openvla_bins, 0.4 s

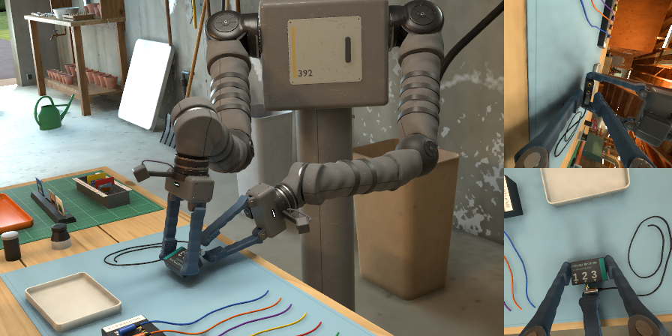R -133 166 1315, -14 98 16, -55 -21 81, 69. L -81 147 1341, -78 46 -42, -28 -86 -42, 21. Camera 564, -5 -96 -29

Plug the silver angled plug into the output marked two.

128 128 128 128 128 128 122 127 128 128 128 128 128 0
